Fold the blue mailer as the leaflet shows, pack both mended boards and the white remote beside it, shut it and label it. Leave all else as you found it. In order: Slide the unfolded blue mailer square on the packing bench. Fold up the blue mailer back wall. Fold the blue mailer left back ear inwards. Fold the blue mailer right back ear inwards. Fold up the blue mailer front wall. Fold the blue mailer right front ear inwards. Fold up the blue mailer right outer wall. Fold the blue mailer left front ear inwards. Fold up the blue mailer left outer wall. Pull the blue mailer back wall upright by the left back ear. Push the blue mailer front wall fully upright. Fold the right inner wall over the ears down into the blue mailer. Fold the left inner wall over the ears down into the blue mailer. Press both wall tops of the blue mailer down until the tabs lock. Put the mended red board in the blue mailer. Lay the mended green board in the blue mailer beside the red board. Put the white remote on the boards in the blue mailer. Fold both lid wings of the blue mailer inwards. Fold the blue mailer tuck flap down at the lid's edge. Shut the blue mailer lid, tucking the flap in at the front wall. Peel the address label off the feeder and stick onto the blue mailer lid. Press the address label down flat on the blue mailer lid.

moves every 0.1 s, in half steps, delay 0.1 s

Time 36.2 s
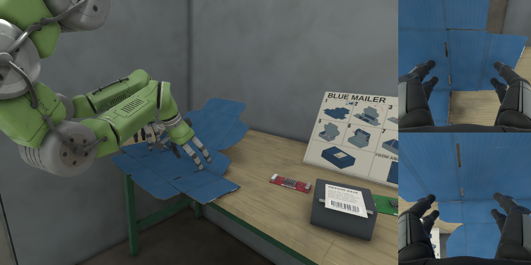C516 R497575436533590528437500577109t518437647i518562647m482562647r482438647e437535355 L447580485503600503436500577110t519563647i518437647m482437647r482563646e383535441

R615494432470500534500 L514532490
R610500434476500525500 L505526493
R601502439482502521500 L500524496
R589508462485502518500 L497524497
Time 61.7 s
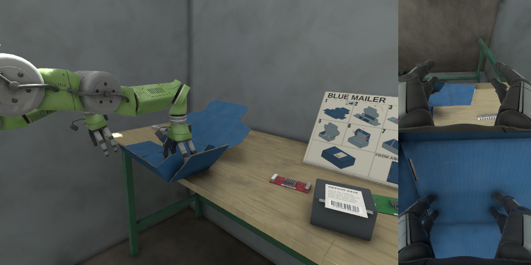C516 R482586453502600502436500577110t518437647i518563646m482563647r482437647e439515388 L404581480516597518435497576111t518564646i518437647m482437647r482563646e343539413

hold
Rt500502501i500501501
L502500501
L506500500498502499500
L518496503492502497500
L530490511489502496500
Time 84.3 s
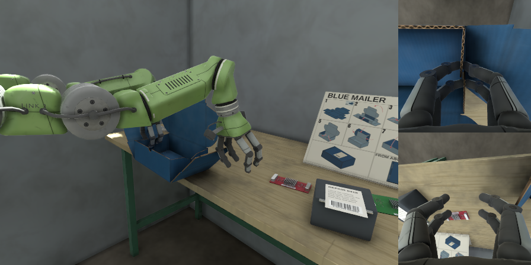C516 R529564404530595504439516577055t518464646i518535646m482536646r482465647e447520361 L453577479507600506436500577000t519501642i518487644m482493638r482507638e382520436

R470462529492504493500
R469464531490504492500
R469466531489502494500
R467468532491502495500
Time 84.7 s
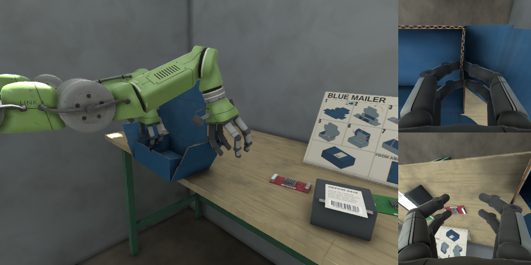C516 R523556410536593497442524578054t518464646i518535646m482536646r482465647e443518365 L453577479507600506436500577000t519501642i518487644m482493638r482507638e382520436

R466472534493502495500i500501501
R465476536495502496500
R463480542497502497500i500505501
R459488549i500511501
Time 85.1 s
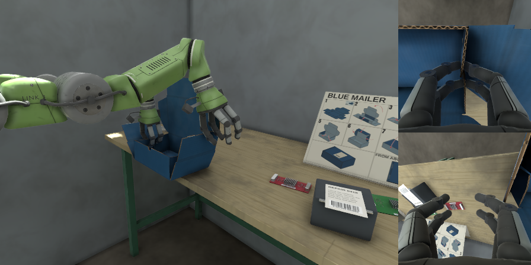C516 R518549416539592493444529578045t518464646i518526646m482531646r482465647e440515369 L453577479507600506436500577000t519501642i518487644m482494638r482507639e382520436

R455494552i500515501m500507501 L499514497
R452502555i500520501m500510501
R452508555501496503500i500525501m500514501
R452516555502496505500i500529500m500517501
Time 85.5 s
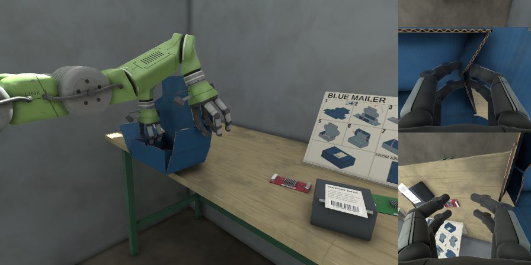C516 R511546423539592493445530578039t518464646i518519646m482525646r482465647e438512373 L452577479506600506437499577000t519503643i518488644m482495638r482510640e382519436

R454522555506494507500i500533500m500519501
R455530554510494508500i500536499m500521500
R457534548511492510500i500536498
R473522533513494511500m500500499 Lt500485490i500517493
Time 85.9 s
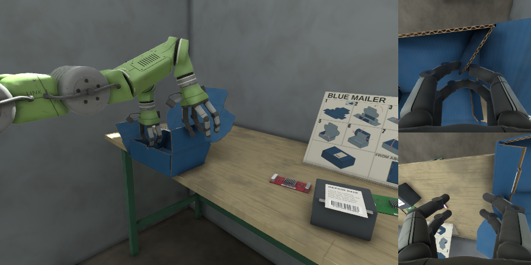C516 R503550433533594500441521578067t518464646i518547646m482542647r482465647e436512375 L452578479506600505437500577000t519501642i518487644m482497637r482506639e383520436

R478524526520494516500i500506499m500493500
R483528522528492523500i500499500m500492500 Lt500485491
R488534521531488526500i500495501 Li499517493
R490542520531488526500i500494501m500497500 Li499517493
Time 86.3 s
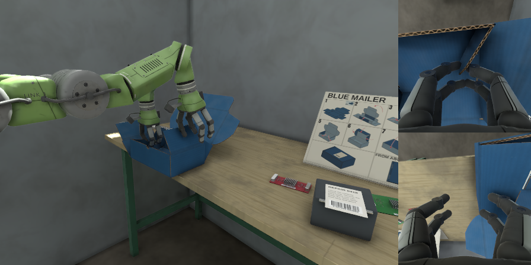C516 R499556439520597516435501576070t518464646i518550645m482538646r482465647e436514373 L452578479506600505436500577000t519502642i518487644m482496637r482507640e382520436

R494548515528490523500i500493502
R497554508523492519500i500493502
R499556502518494515500i500493502
R503556497513496511500i500492501
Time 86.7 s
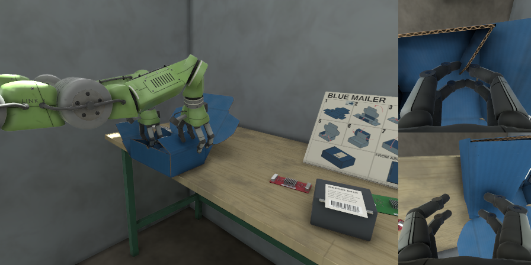C516 R497564443503594535432476569065t518464646i518545646m482536646r482465647e440518369 L452578479506600505436500577000t519502643i518487644m482496637r482507640e383520436

R505550493506498507500i500489501
Ri500486501
R500532496496500499500i500482501
Ri500478501
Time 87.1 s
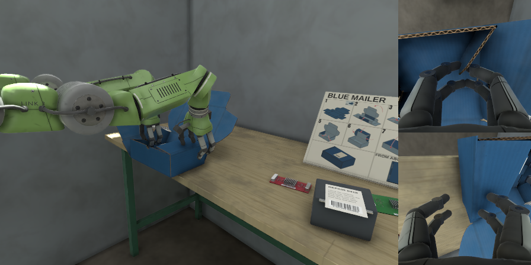C516 R498568442496591542432467566069t518464646i518549646m482536646r482465647e442520367 L452578478507600505436500577000t519502643i518487644m482496637r482507640e383520436

Ri500475500
Ri500473500
R500530496492502493500i500471499 L499504502t500491495i500510496m500506497r500492496
R500530496i500469499 L495502507t500499500i500501500m500499500r500500499
Ri500467498 L490494511503494499500t500501500i500499500m500498500r500502500
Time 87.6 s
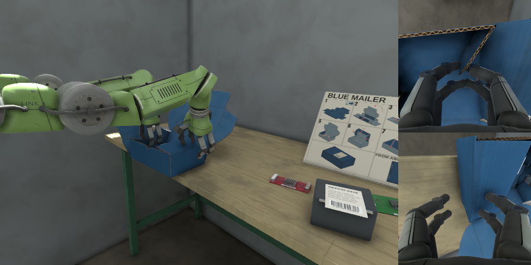C516 R498568443495590543432466565067t518464646i518548646m482536646r482465647e442520367 L452578479507600505436500577000t519502643i518487644m482496637r482507640e383520436

Ri500465498 L483480511505488498500t500502500i500499500m500497500r500503500
Ri500463497 L480466514507484494500t500502499i500499499m500497500r500503500
Ri500461496 L482454519508484490500t500503500i500498500
Ri500460495 L489456524510488491500t500514502i500491501m500488505r500511504
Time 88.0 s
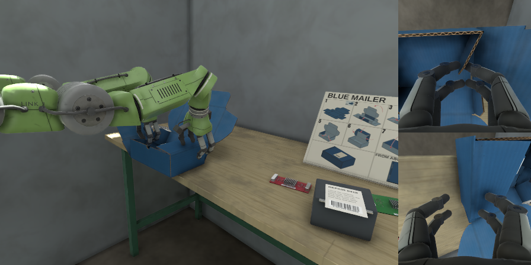C516 R497568443495590543432465565066t518464646i518546647m482536646r482465647e442520367 L449574481509599508431500572004t518504643i518484645m482493638r482510640e379520435

R503528492i500459494 L498462529509494493500t500522503i500485502m500478507r500520505
R505526493i500459493 L511476534507498494500t500521503m500479507r500519505
R505524491i500459492 L525494537506500496500i500492501m500486504r500512503
R505524491i500459491 L530510535t500506501i500498501r500504502
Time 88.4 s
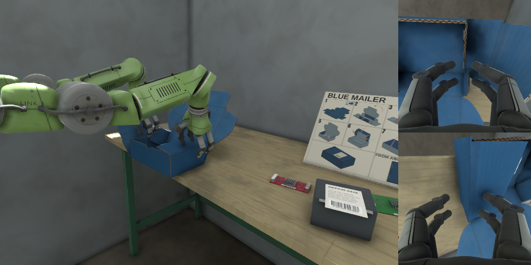C516 R497567443495590543433466565062t518464646i518542648m482536646r482465647e442520367 L448566487514598515427500568035t518524646i518473646m482476644r482526645e377519435

Ri500461490 L530518528m500499501
L523516519m500500501
Ri500465490 Lt500501500m500500501
hold
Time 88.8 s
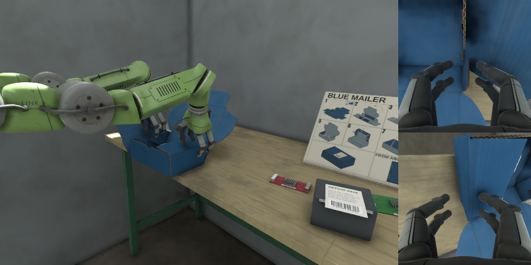C516 R497567444496590543433466566053t518464646i518534647m482536646r482465647e442519367 L453569493515598516427500569043t518529647i518470647m482470646r482530647e382518439

L503500499
Ri500471492
Ri500474494
Ri500481497
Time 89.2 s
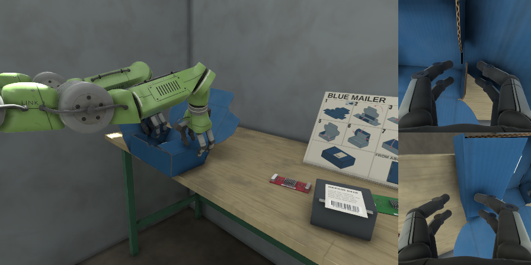C516 R497566443497591542433467566043t518464646i518523643m482536646r482465647e442519367 L454570494515598516427500569044t518530646i518471647m482470647r482530647e382518439

Ri500486500
Ri500491502 L501502496
Ri500494503
Ri500497504
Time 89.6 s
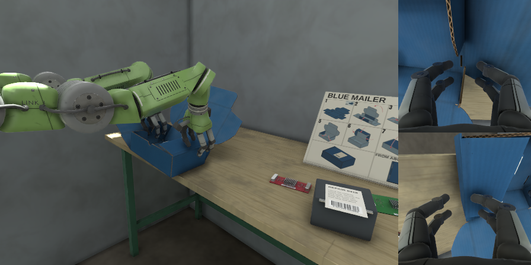C516 R498566443497591542433468567039t518464646i518519642m482536646r482465647e442519367 L454570493515598516427500569043t518530646i518471647m482470647r482530647e382518439

Ri500500504
Ri500501503
Ri500497502
Ri500508500
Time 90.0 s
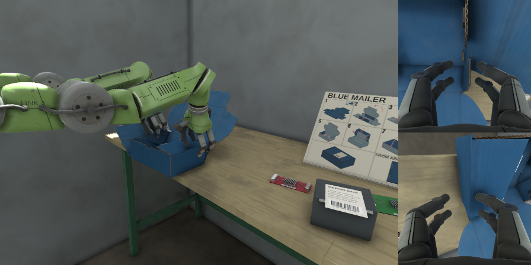C516 R498566443497591542433467566049t518464646i518529646m482536646r482465647e442519367 L454570493515598516427500569043t518530646i518471647m482470647r482530647e382518439

Ri500513500
Ri500515500
Ri500517501
Ri500513501
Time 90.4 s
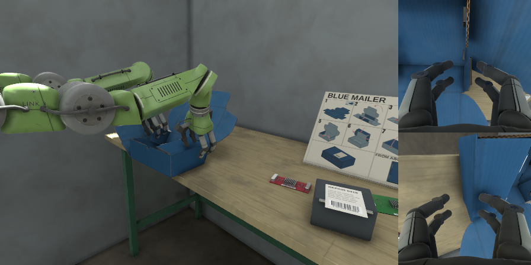C516 R499567442497591541433468567055t518464646i518535644m482536646r482465647e442520367 L454570493515598516427500569043t518530646i518471647m482470647r482530647e382518439

Ri500509502 L497500501
Ri500501503
R491518501i500493503
hold
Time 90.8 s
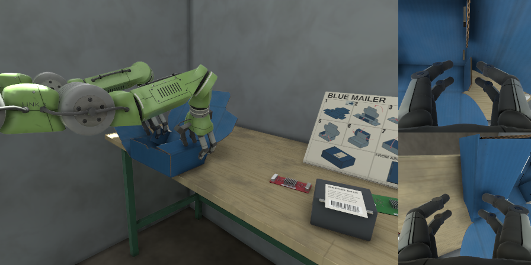C516 R499568442497591541432468566059t518464646i518540643m482536646r482465647e442520367 L454570493515598516427500569043t518530646i518471647m482470647r482530647e382518439

Ri500493503
Ri500493503
Ri500493503
Ri500493503
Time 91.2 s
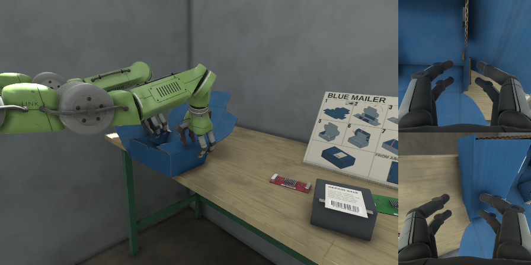C516 R498567442497591541432468566055t518464646i518536644m482536646r482465647e442520367 L454570493515598516427500569043t518530646i518471647m482470647r482530647e382518439

Lm500507500r500493500
Ri500495503 Lm500511500r500489500
Ri500496503 Lm500516496r500484496
Ri500498503 Lm500516495r500484495
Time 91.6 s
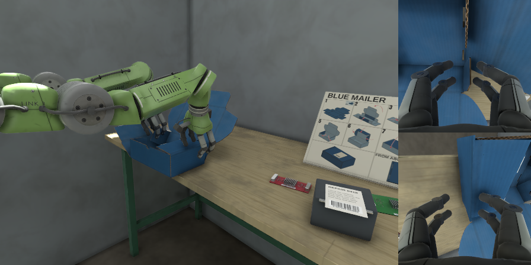C516 R498567442497591542432467566055t518464646i518535646m482536646r482465647e442520367 L454570493515598516427500569043t518530646i518471647m482477647r482523647e382518439

Ri500500503 Lm500516494r500484494
Ri500503502 Lm500515493r500485493
Ri500505502 Lm500514492r500485492
Ri500507502 Lm500514492r500486492
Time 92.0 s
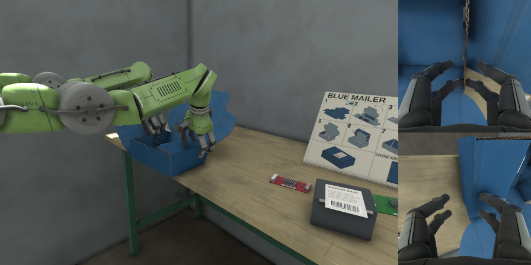C516 R498567442497591542432467566056t518464646i518536646m482536646r482465647e442520367 L454570493515598516427500569043t518530646i518471647m482493641r482508641e382518439

Ri500508502 Lm500514492r500486492
Ri500508502 Lm500514492
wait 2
Ri500506502
Ri500505502
Ri500504502 L497498503
Ri500503502 L496496505
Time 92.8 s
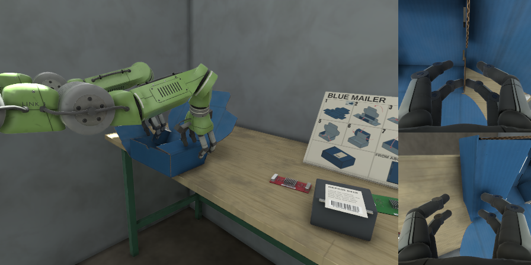C516 R499567442497591541432468566058t518464646i518539646m482536646r482465647e442520367 L454570493515598516427500569044t518530646i518471647m482494640r482507640e382518439

Ri500502503
Ri500501503
Ri500500503
hold
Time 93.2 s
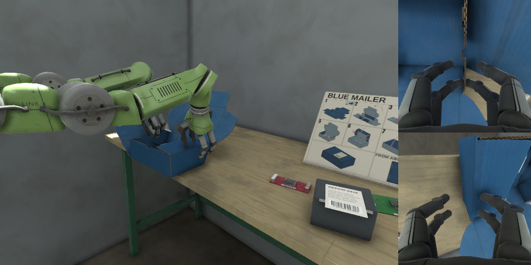C516 R498567442497591542432467566057t518464646i518537646m482536646r482465647e442520367 L454570493515598516427500569044t518530646i518471647m482493640r482507640e382518439

L496498499
L490502492497500501500
Ri500502502 L484506486494500504500
Ri500503502 L481510482493500506500
Ri500503502 L481512482493500506500
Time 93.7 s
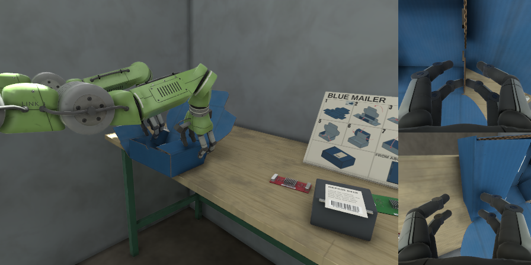C516 R498567442497591541432467566057t518464646i518538646m482536646r482465647e442520367 L452570492514598514427500569044t518530646i518471647m482494640r482507640e381518439

Ri500504502 L481516482493500506500
L481518482493500508500
Ri500503502 L483520483493500508500
L483524483493500506500
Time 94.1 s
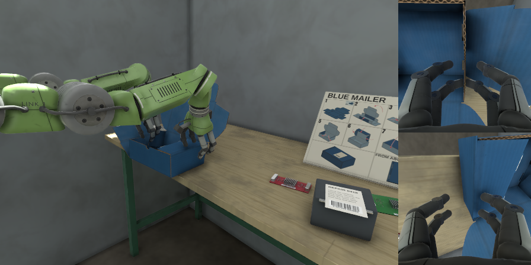C516 R498567442497591541432468566058t518464646i518538646m482536646r482465647e442520367 L449573488509599510427500569044t518530646i518471647m482494640r482507640e380518438

L484526486494500504500
Ri500502502 L485526488
L491518495497500503500
Ri500501503
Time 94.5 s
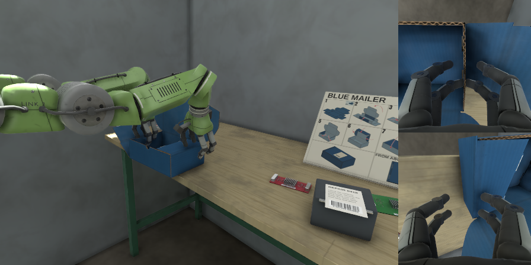C516 R498567442497591541432468566058t518464646i518538646m482536646r482465647e442520367 L446576485507599508427500569044t518530646i518471647m482494639r482507640e378520437

hold
hold
R492520510495494496500i500501502
R490520522495490496500i500502502
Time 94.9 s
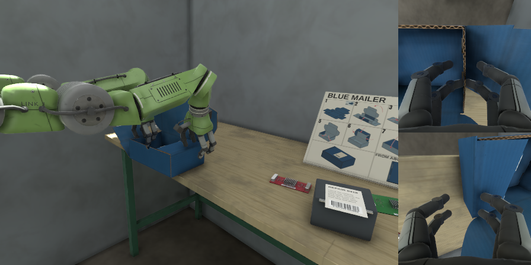C516 R498567442497591541432468566058t518464646i518538647m482536646r482465647e442520367 L445577485506600507427500569044t518530646i518471647m482494639r482507640e378520437

R490520528495488496500i500504501
R490520528495488496500i500505501
R487522529495490496500
R487524529497492497500i500503501
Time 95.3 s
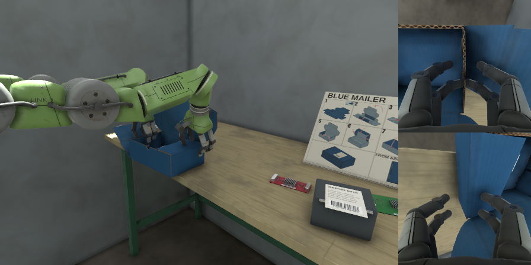C516 R497568446493591541427468560059t518464646i518539647m482536646r482465647e444518370 L445577485506600507427500569044t518530646i518471647m482494639r482507640e378520437

R485528529i500500501
R487532525i500496501
R491518518i500492500 L498506499
Ri500488499
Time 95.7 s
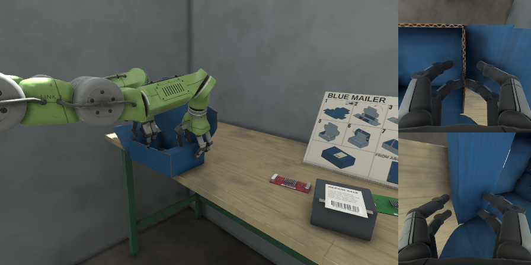C516 R495571452492591540425468557062t518464646i518543647m482536646r482465647e444517374 L445577485506600507427500569044t518530646i518471647m482494639r482507639e378520436

Ri500486498
Ri500486498
R501502498499500497500
Ri500492498
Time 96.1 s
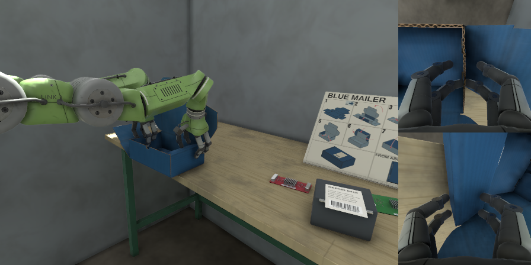C516 R494572453493592539424469558055t518464646i518535646m482536646r482465647e444518374 L445577485506600507427500569044t518530646i518471647m482494639r482507639e378520436

Ri500497499
Rt500501500i500501501m500499500r500501500
R498504495500502487500t500505500i500501501m500495500r500505500
R491508495505508470500
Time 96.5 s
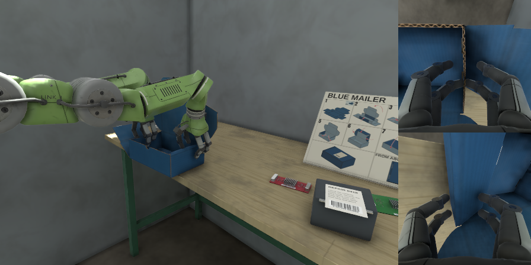C516 R494572453493592539424470558053t518464646i518534646m482536646r482465647e444518374 L445577485506600507427500569044t518530646i518471647m482494639r482507639e378520436

R485512494507510458500t500505500i500500501m500495500r500505500
R485512494508512454500t500505500i500499500m500495500r500506500
R489514494509510459500t500505500i500499500m500495500r500505500
R494516493510510467500t500505500i500499500m500495500r500506500
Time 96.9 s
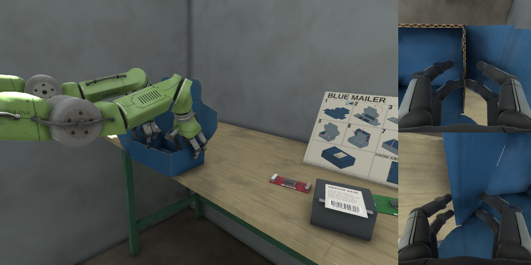C516 R493574452519588543423487562050t518470647i518536647m482530647r482470647e432528367 L445577485506600507427500569044t518530646i518471647m482494639r482507639e378520436

R498518495510508472500t500499500m500495500r500500499
R500520494510508474500m500495500r500499500
R500520494510510474500m500495500
R500518494512510474500m500495500r500499500
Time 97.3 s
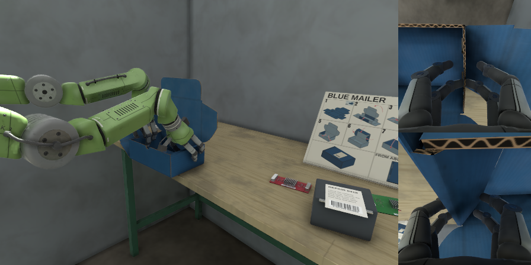C516 R493576451539579547425498566048t518472647i518536647m482524647r482473647e423536361 L445577485506600507427500569044t518530646i518471647m482494639r482507639e378520436

R500512496509504482500m500495500
R501504496507498494500m500495500
R504502495506496500500t500503499i500496499m500497499r500504499
R505500493506494502500t500515496i500478495m500480492r500522494
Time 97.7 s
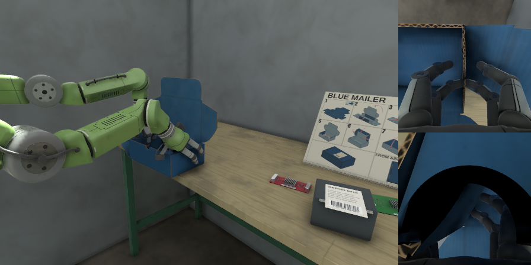C516 R494578450549571550427502569050t518471647i518536647m482520647r482472647e418540356 L445577485506600507427500569044t518530646i518471647m482494639r482507639e378520436

R505500493505494504500t500526491i500462487m500466482r500536485
R504498495505494504500t500528488i500458482m500461476r500538480
R501496496505494504500t500518491i500473488m500468480r500531483
R501494496505494504500t500518492i500479491m500466479r500530484
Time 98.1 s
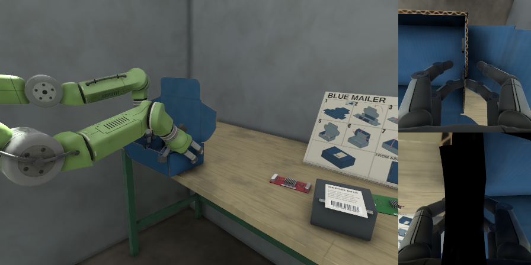C516 R495579449545570555425498566005t518489641i518509639m482508642r482489641e419541355 L445577485506600507427500569044t518530646i518471647m482494639r482507639e378520436

R502496494505494504500
R502498494505494504500t500517493i500479490r500529485
R504498495507494505500i500477487m500464476r500529483
R505498493507494505500
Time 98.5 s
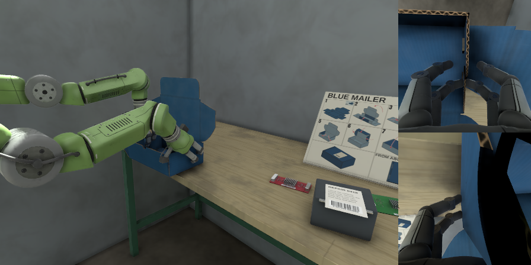C516 R495578449541570559422494562004t518490642i518510641m482509644r482490642e419541354 L445577485506600507427500569044t518530646i518471647m482494639r482507639e378520436

R504496495
R501496496502498501500
hold
Ri500476485m500463474r500529483
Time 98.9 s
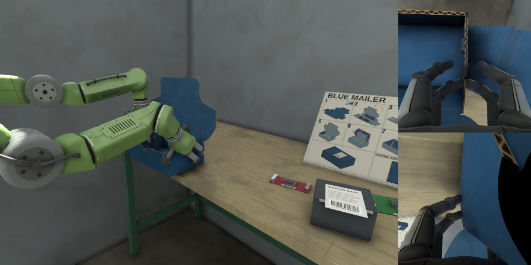C516 R495578449538569562420491559004t518490642i518510641m482509644r482490642e420541353 L445577485506600507427500569044t518530646i518471647m482494639r482507639e378520436

Lm500512494r500488494
R501500498499502497500 L499502497m500506498r500494498
R501502498497506497500 L501496496m500500501r500500501
R499502497496510494500 L502490494t500501500i500499500m500499500r500501500
R496502499494512493500 L503486492t500502500i500498500m500499500r500501500
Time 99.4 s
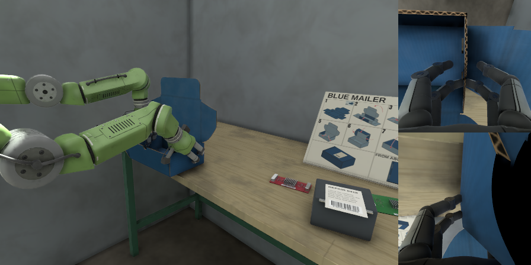C516 R496578448540569560421493561004t518490642i518510641m482509644r482490643e420541353 L446577485506600507427500569044t518530646i518471647m482493640r482508640e378520436

R496502500494512493500 L501470496t500503500i500496500m500499499r500502499
R496502500496510494500 L496452500501500498500t500505500i500495500m500497500r500503500
R496502499498508495500 L486434508t500507500i500493500m500482504r500519504
L477426515503498497500t500504500i500496500m500478506r500522505
